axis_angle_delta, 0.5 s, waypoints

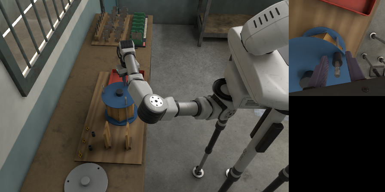R 675 -217 1006, 0 0 -100, -88 -47 0, 34. Camera 585 653 1829, 0 -68 -73, -100 -2 1

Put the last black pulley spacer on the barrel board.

position: 0.0 0.0 -0.2; rotation: -0.94 -0.34 0.00 0.1; gripper: 0.0
